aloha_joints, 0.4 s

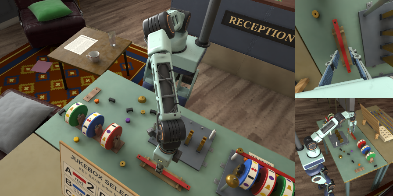R joints -4 64 34 64 -34 63 132, 621 224 73, -2 0 -100, -100 7 2, 39. Torso joints 425. Base. Camera 941 279 855, -59 -27 -76, -46 88 5
[-0.064, 1.111, 0.589, 1.116, -0.585, 1.096, 2.304, 0.28, 0.425, 0.000, 0.000, 0.000]

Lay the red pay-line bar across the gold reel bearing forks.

[-0.062, 1.125, 0.590, 1.122, -0.603, 1.076, 2.316, 0.28, 0.425, 0.000, 0.000, 0.000]
